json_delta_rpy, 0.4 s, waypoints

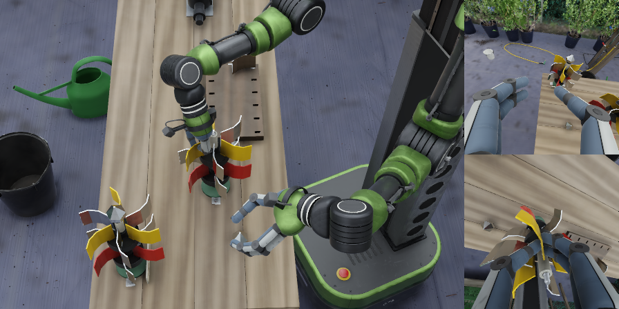R 571 -52 227, -4 -13 -99, 8 -99 12, 0, tips 0 -7 144, 12 6 146, -12 7 146. L 623 303 423, 78 -28 -56, -34 -94 0, 40, tips 0 29 145, 12 -28 147, -12 -28 147. Base. Camera 873 844 1543, -23 -52 -82, -91 41 -1

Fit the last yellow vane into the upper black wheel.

{"right": {"position": {"x": -0.6, "y": 2.3, "z": -0.8}, "rotation": {"roll": -0.1, "pitch": 0.4, "yaw": 3.4}, "thumb": {"thumb_x": 0.0, "thumb_y": 6.0, "thumb_z": -3.0}, "index": {"index_x": 0.0, "index_y": -6.0, "index_z": -3.0}, "middle": {"middle_x": 0.0, "middle_y": -6.0, "middle_z": -3.0}}, "left": {"position": {"x": 0.0, "y": -0.2, "z": 0.1}, "grip": 0.31, "thumb": {"thumb_x": 0.0, "thumb_y": -0.6, "thumb_z": -0.2}, "index": {"index_x": 0.0, "index_y": 0.1, "index_z": -0.1}, "middle": {"middle_x": 0.0, "middle_y": 0.6, "middle_z": 0.1}}, "base": {"forward": -0.1, "left": -0.1, "turn_left": 0.0}}
